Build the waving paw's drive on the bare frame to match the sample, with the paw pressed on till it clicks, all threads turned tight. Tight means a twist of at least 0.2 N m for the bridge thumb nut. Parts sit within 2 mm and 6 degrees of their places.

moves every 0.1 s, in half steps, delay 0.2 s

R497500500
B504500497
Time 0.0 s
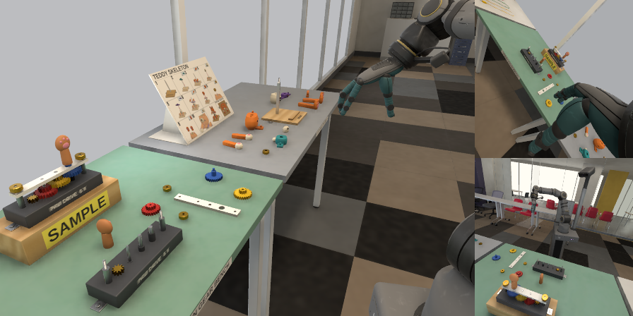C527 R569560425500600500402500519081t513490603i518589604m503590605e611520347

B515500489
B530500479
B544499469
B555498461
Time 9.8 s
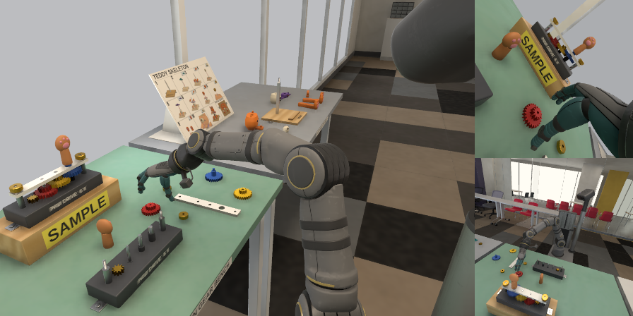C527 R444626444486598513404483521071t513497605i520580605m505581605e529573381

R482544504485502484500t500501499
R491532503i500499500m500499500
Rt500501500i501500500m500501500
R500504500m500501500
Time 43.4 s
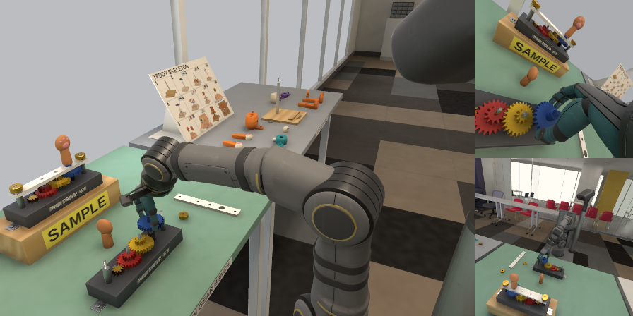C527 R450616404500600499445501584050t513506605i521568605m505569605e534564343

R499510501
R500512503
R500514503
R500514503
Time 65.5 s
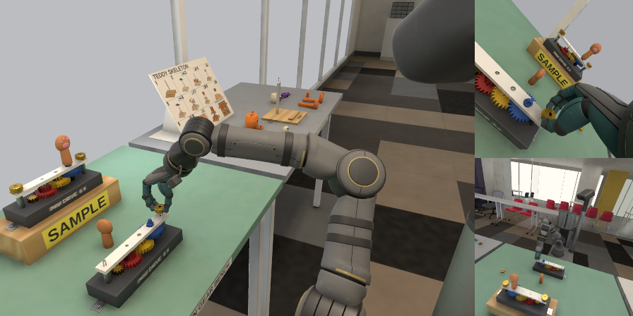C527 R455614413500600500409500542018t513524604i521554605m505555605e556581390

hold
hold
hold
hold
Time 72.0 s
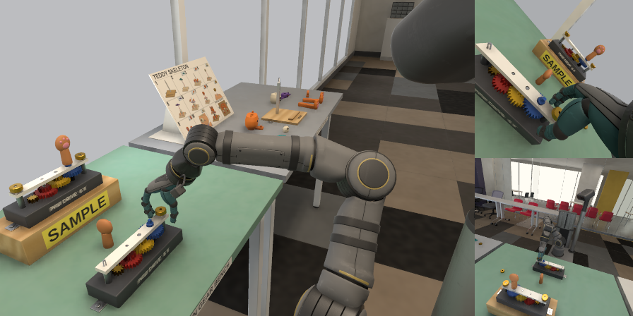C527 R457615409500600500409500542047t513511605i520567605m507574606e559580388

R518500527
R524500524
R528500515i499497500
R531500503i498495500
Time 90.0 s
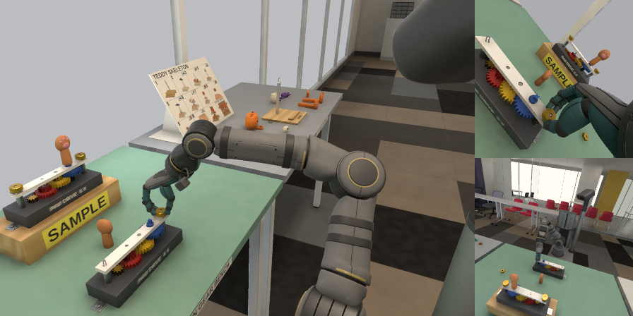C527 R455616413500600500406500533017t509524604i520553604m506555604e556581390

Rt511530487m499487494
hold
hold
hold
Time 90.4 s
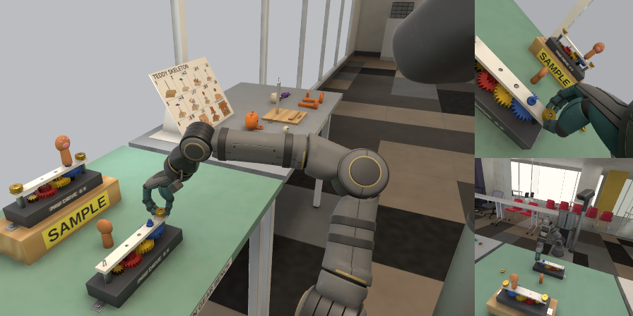C527 R455616413500600500409500542017t509524604i521553604m505555604e556579388

R499498501500508500500t512530486
R499498501500516500500
R499498501500524500500
R497498503500526500500
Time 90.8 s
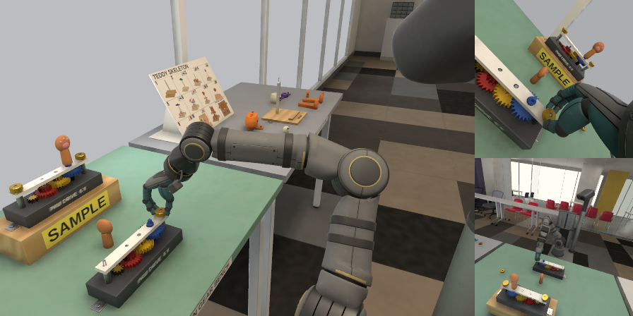C527 R455616413500600500410500543017t510524604i521553604m505555604e556578387

R497498503500526500500
R497498503501526501500t512530487i497488496
R497498500501528501500
R497500500500528500500
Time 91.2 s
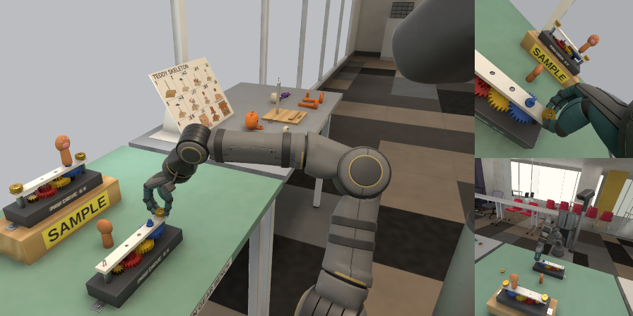C527 R455616413500600500417500555017t510524604i521553604m505555604e554575382

R499500501500520500500
hold
hold
hold
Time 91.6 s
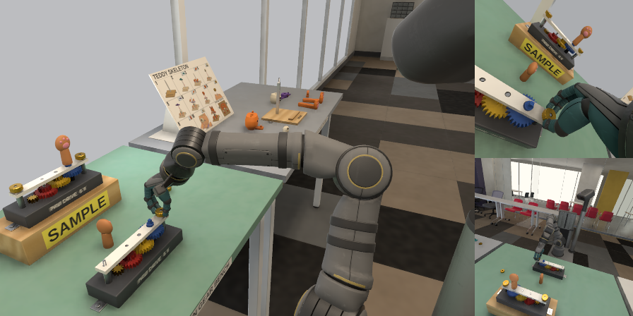C527 R455616413500600500425500566017t510524604i520553605m505555604e553572379

Rt508518495i498493498m500492497
Rt501502500i500499500m500499500
Rt500499500i500501500m500501500
R499500501t500499500i500502500m500501500
R499500501t501499500i500502500m500502500
Rt501498500i500503500m500503500
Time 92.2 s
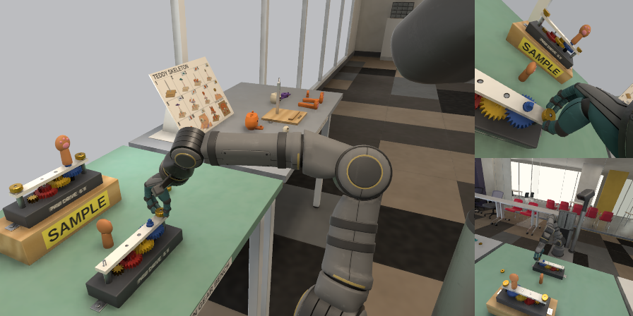C527 R455616413500600501425499566021t509522604i521555605m505557605e553572378

Rt502494499i500506500m500505500
Rt503494499m500503500
Rt503497500i500503500
hold
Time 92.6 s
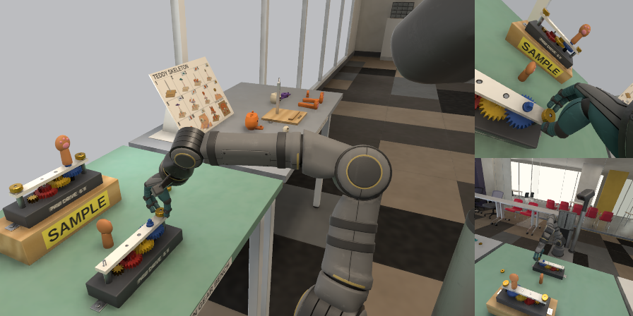C527 R455616413500600501425499567031t511517604i520560605m506561605e552572378

Rt501501500
Rt500501500
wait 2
R500482500t500497500i500504500m500504500
R500466500
R500466500
hold
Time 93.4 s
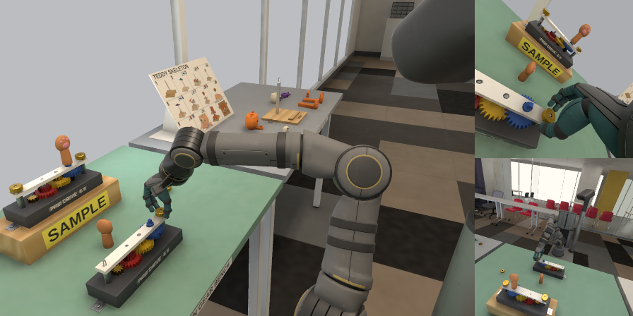C527 R455615413500600501425499567034t512516604i521563605m506563605e552572378

hold
hold
hold
R498492516506498506500
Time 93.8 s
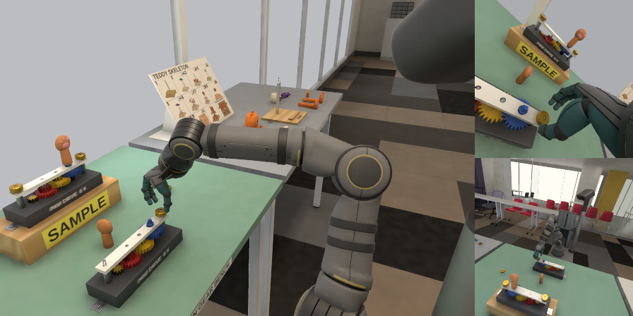C527 R455611413500600501425499567038t512514604i521565605m506565605e552572378

R497486534512496513500
R496480557521492522500
R497480572528488526500
R496488588532486527500
R494500597533484526500
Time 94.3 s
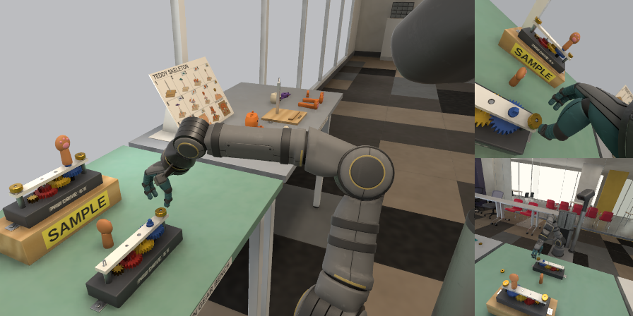C527 R454609417494600506424491565038t512514604i521565605m506565605e554573379

R492512610534484523500e514526534
R491522620534482518500e505532548
R489526627530482510500e493546565
R488532628524482502500e482560579
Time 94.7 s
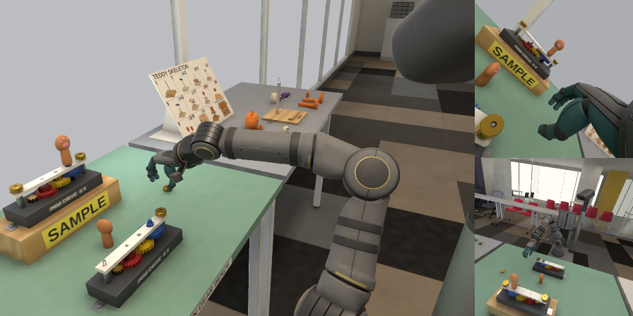C527 R453609436476594525422466552038t512514604i521565605m506565605e559578385

R486544621514484495500e474574586
R488558609507486490500e467578581
R491564586500490489500e468570564
R493560562499494490500e472554546
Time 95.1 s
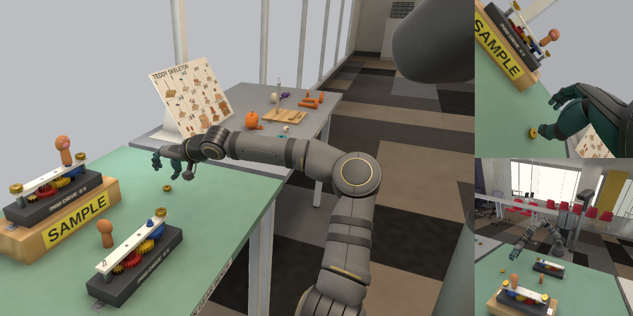C527 R451614458472590534418459539038t512514604i521565605m506565605e555589398

R495540535499496493500e481532527
hold
hold
hold
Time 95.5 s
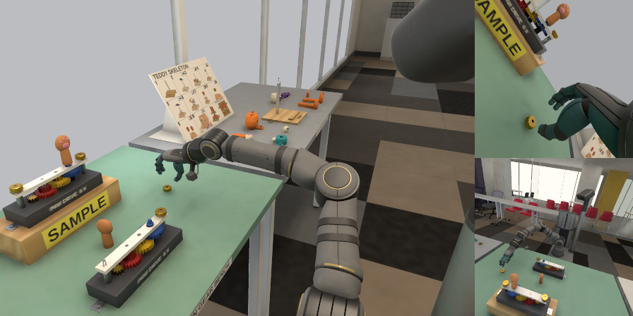C527 R450623467475591532414464536038t512514604i521565605m506565605e552596404

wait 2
R497502503493500496500
R494506506486500491500
R490512507479500484500
R487518510475500480500
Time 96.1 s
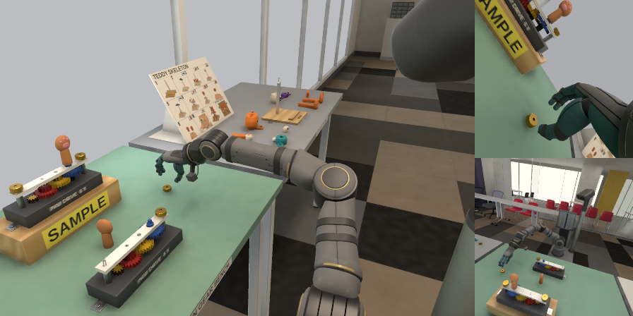C527 R450624468476592531413466537038t512514604i521565605m506565605e550597405

R486520511469500477500
R486522511468500475500
R487522510469500477500
R489524508475500480500
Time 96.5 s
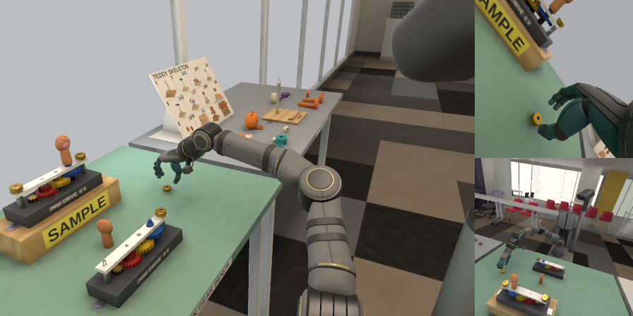C527 R448627469487598516410482541038t512514604i521565605m506565605e538601408

R491530505482502484500
R494534503489502491500
R497528500
hold
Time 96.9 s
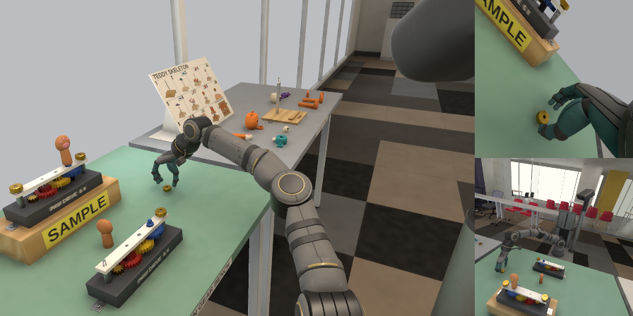C527 R446632470499600501409498542038t512514604i521565605m506565605e526604408

hold
hold
hold
R500500500t500505500i499495500m500496500
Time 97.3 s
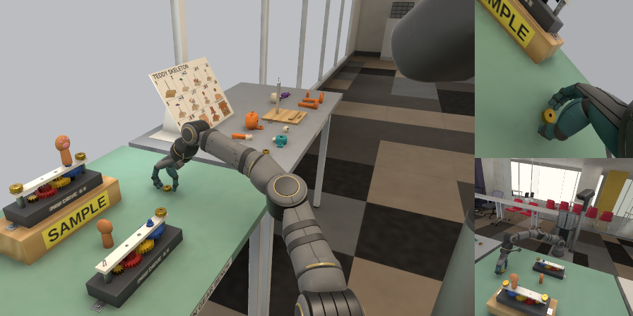C527 R446634470499600500409499543038t512514604i521565605m506565605e527605409

R500502500
Rm500496500
Rt500503500i500496500m500496500
Rt500503500i500496500m500496500
R499500501i500496500m500496500
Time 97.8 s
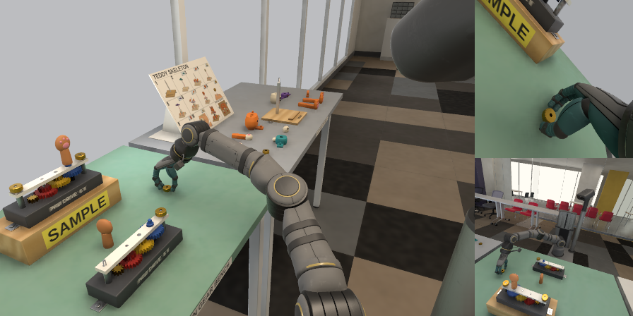C527 R446635470499600500409499543029t513519604i520560605m506560605e527605409

Rt500503500i500496500m500496500
Rt500503500i500496500m500496500
R500500500t500501500i500496500m500496500
Rt500499500i500501500m499500500
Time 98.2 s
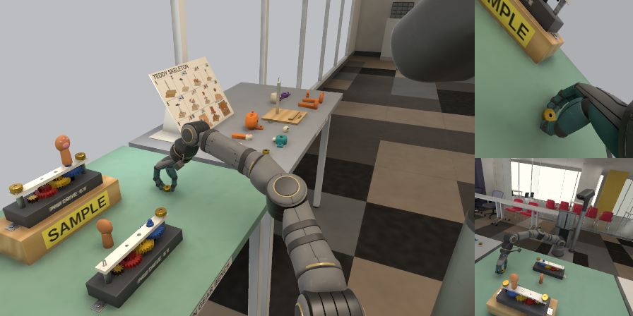C527 R446635470499600500409499543022t513521604i520555605m506556605e527605409

Rt501508498i500497499m500497498
Rt501517496i499494498m500494497
Rt502522493i499490497m500491496
R500494500t502519494
R499474496t502519494i498489497m499489497
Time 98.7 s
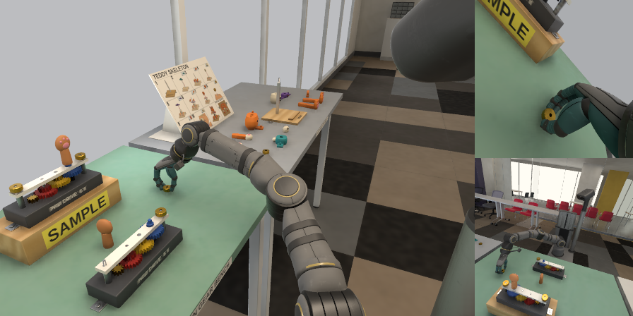C527 R446635470499600500409499543019t513524604i520554605m505555605e527605409

R499448487504500501500
R498418466510500507500e531462486
R497402442517500514500m500490496e565446481
R496394421522500520500e588436473
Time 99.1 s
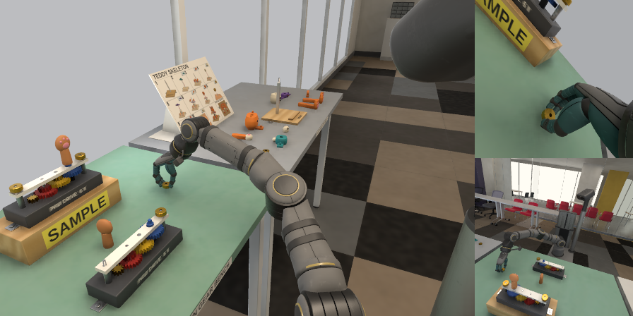C527 R446628469498600502410497543018t513523604i520553605m505554605e527602407

R493398404526498525500
R492418391528498529500
R491440378528498532500
R490464368522498532500t501520493e582436427
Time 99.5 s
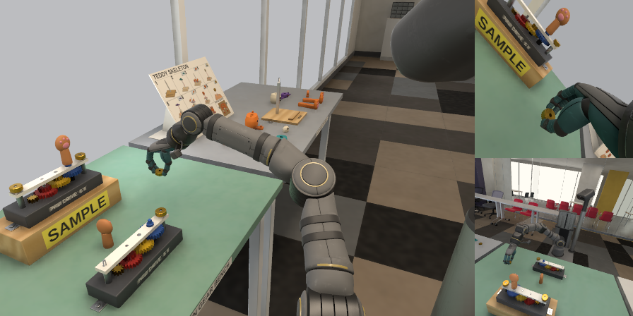C527 R445611454485597517411479541018t513523604i520553605m505554605e543590402

R488482361514498526500e562440421
R487494360502498520500e542448423
R486500358496498513500e525454428
R486502361490496507500
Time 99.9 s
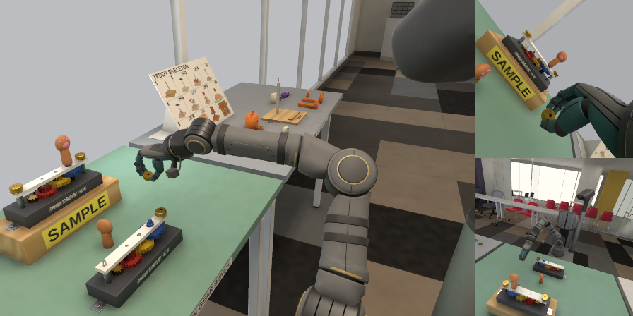C527 R443606432469591527416461537018t513523604i520553605m505554605e555579388

R484502363487496501500
R483502364483496494500
R481502365479498487500
R481502368476498476500
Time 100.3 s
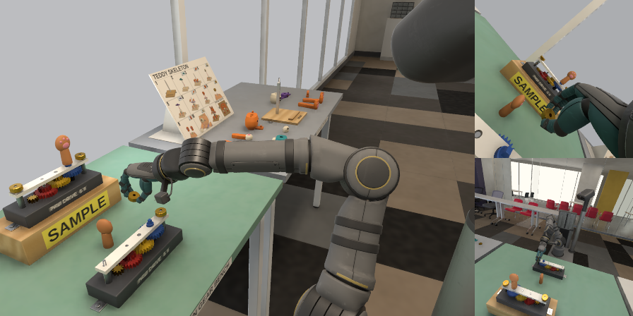C527 R440606411466591522416460538018t513523604i520553605m505554605e557574380

R482504375475500466500
R482504381478500460500t500520493
R482506389480500459500
R485512409485498467500
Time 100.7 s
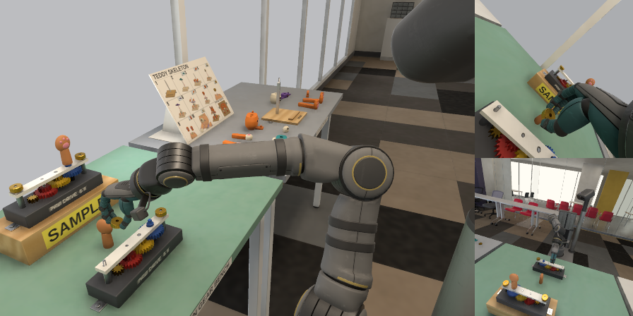C527 R438607386483598508411481542018t513523604i520553605m505554605e548570376

R490518438489498477500
R494518467495500489500
R497510489497500494500
hold
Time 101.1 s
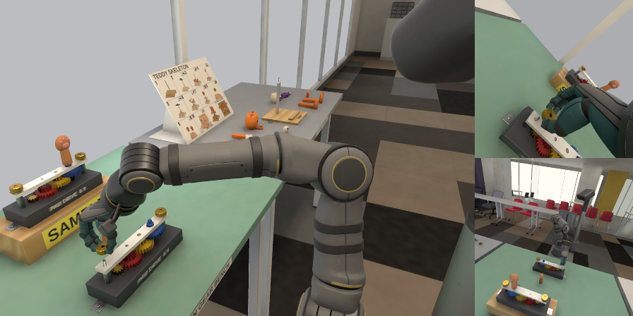C527 R436610372499600501409499542018t512523604i520553605m505554605e540568371

hold
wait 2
R499502501
R499506501499500499500
R499510501496500499500
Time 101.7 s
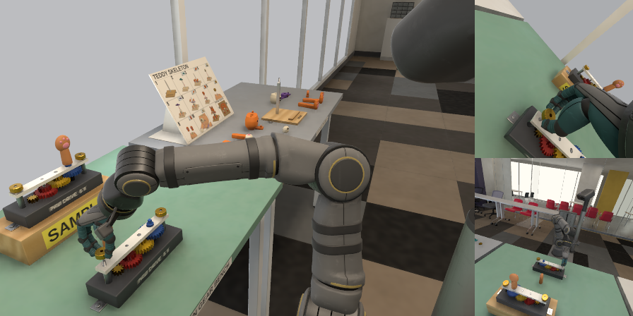C527 R436610372500600500409500542018t512523604i520553605m505554605e539567371

R497510503
R499512504
R500512503
R500512500
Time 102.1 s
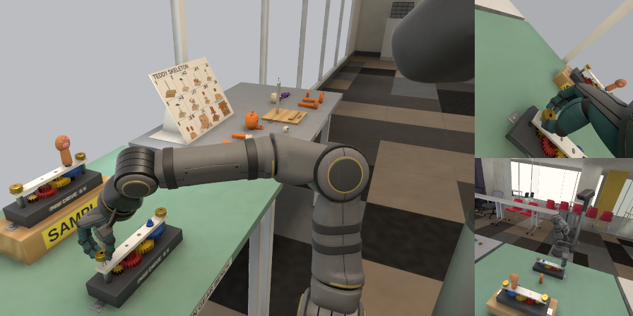C527 R436612372500600499409501542018t512523604i520553605m505554605e539567371

R500512500
R499512501
R499512501
R499508501
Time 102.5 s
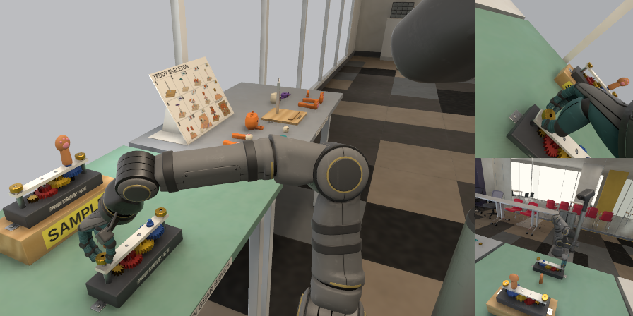C527 R436614372500600498409501542018t512523604i520553605m505554605e539567371

hold
R499500501
hold
hold
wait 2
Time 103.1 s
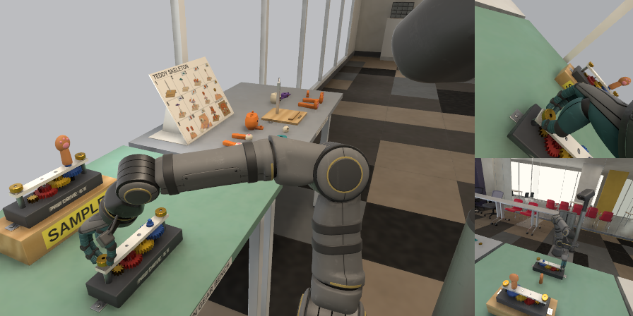C527 R436615372500600498409501542020t511521604i520553605m505555605e539567371

hold
Rt501511497i499495498m500495498
Rt500501500i500499500m500499500
Rt500499500i500501500m500501500
Rt500499500i500502500m500502500
Rt500499500i500503500m500502500
Rt500498500i500503500m500503500
Rt501492500i500509500m500509500
Rt501489500i500511500m500511500
Rt501493500i500510500
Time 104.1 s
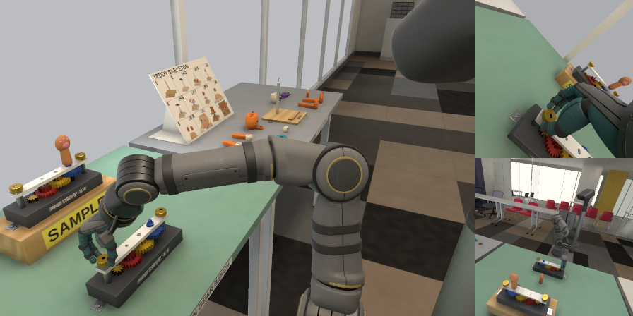C527 R436615372500600498409501542025t511519604i520556605m505558605e539567371

hold
hold
hold
R507500499
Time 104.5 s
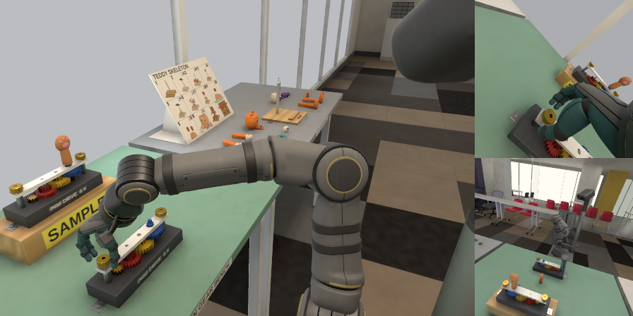C527 R436615372500600498409501542044t512511604i520567605m505568605e539567371

R520500492503500500500
R528500495504500501500
R527498508
R524498519
R524500522
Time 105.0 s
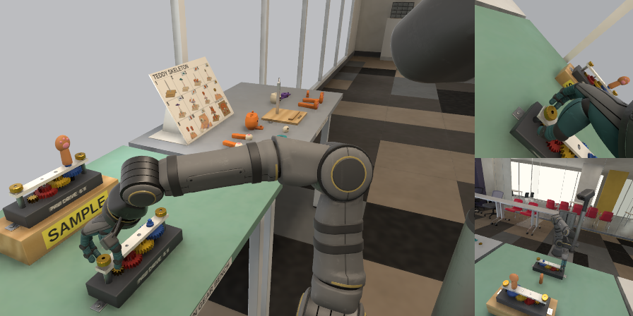C527 R439615371500600500409500542044t512511604i520568605m505568605e542568373

R528500515i500497500
R530500505i500494500
R530500493i499492500
R527500482i499490500
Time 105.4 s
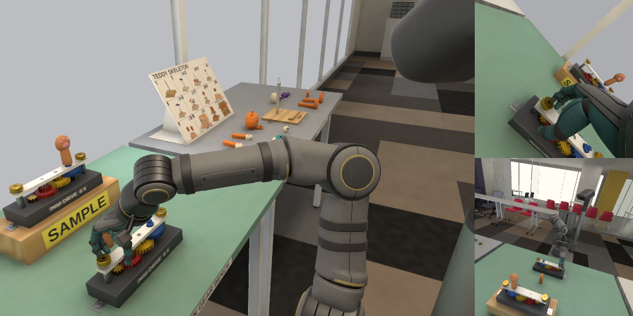C527 R443615374499600500409499542047t512511604i520574605m505568605e547570376

R519500473i500489500
R508500465i501490500
R496500462
R489502466i502499500
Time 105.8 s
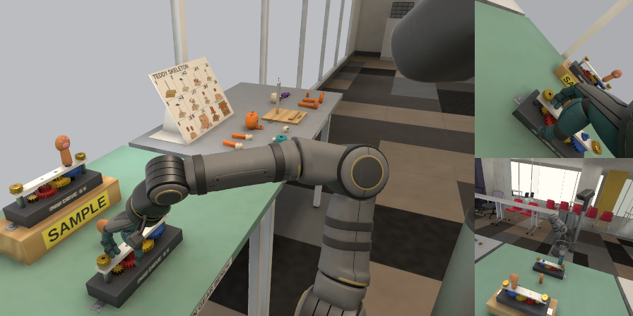C527 R447615372499600500410499543043t512511604i518565605m505568605e550571377

R485502470i502502500
R479502470i501504500
R472502474i500505500m502504501
R468504484m502507502
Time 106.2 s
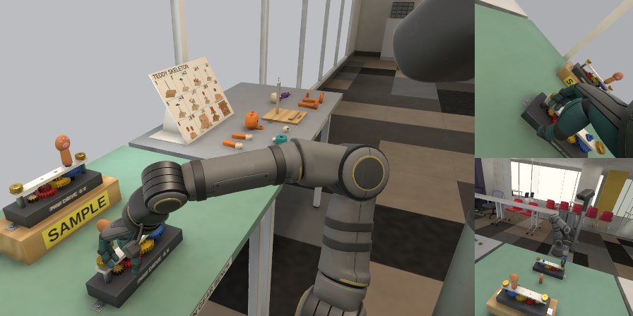C527 R446615367499600501410499543040t512511604i520563605m503563604e547569375

R465504498m502509502
R467504509m502510502
R473504521m502510501
R483502528
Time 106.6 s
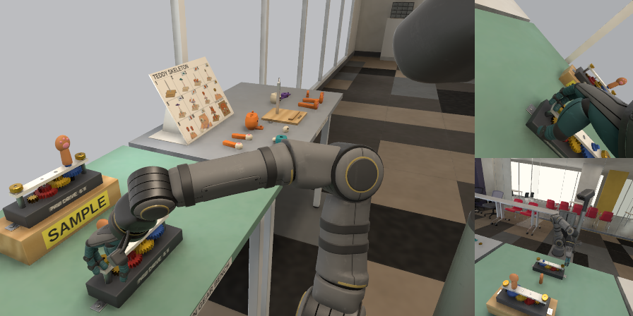C527 R441615364499600501409499542042t512511604i520567605m506564605e543568371

R494500531
R501500533m499500500
R508500534m498496500
R512500533m498495500e515504510
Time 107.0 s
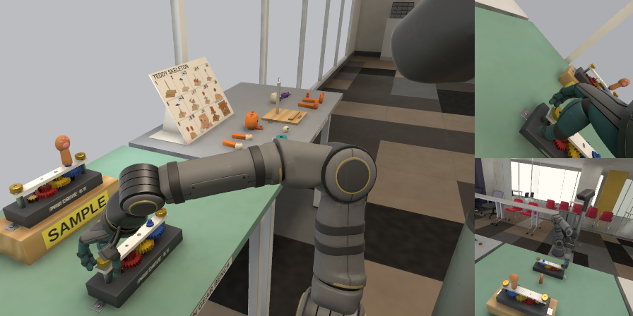C527 R438615367500600500409500542046t512511604i520567605m507572606e541567371

R518500527
R524500524
R529500516i499497500
R531500506i498494500
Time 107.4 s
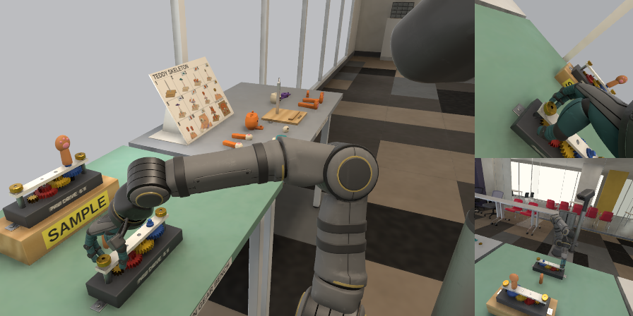C527 R440615373499600500409499542046t512511604i521571605m505568606e544569373

R530500493i498492500
R526500481i499491500
R519500473i500490500
R509500466i501490500
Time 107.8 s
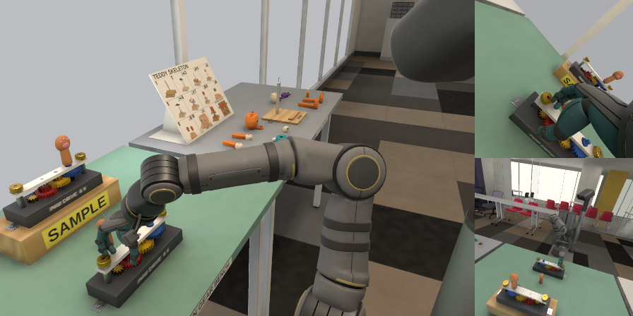C527 R445615374499600500409499542047t512511604i518573605m505568606e549570376

R498500463i502494499
R491500464
R485500470i502502500
R479502467i501505501
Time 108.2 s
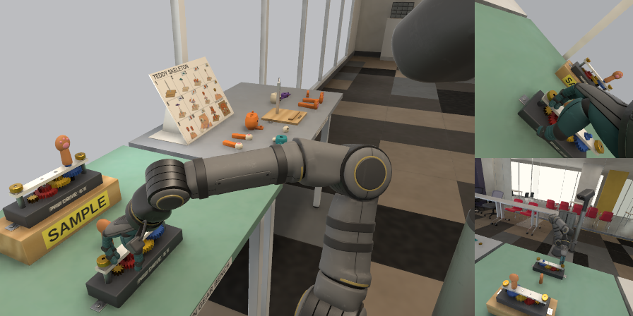C527 R447615369499600500410499543041t512511604i519562605m504568606e549570375

R472504471i501505501
R468506484m502507501
R466506497i500502500m502509501
R467504509m502510501
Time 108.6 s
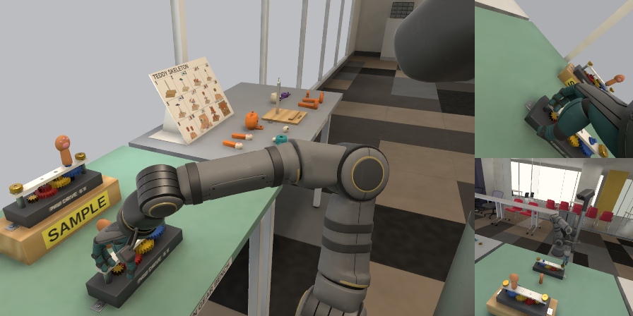C527 R444615364499600501409499543040t512511604i520566605m504561604e545568372

R473502521m502511502
R483502528
R492500532m500504501
R502500531m499499500
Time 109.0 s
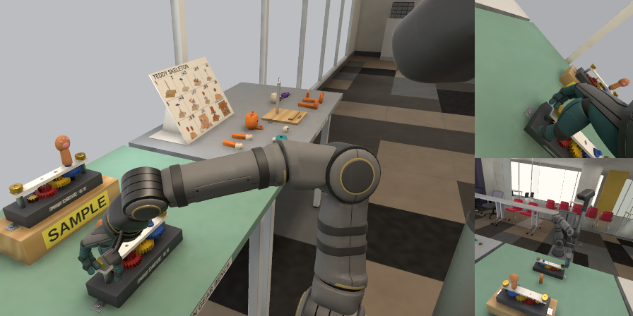C527 R439615365500600500409500542045t512511604i520568605m507569605e542567370

R508500531m498496499
R514500531m499495499
R518500530m499495499e518506510
R522500526m499496500
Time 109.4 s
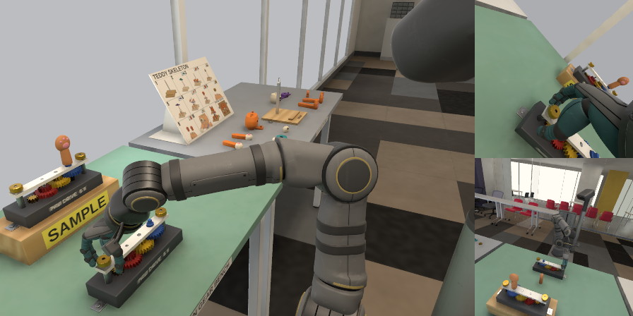C527 R439616370499600500409499542046t512511604i520568605m506571606e543568372

R528500517m500499500
R531500506i498494500
R531500492
R527500482i499491500
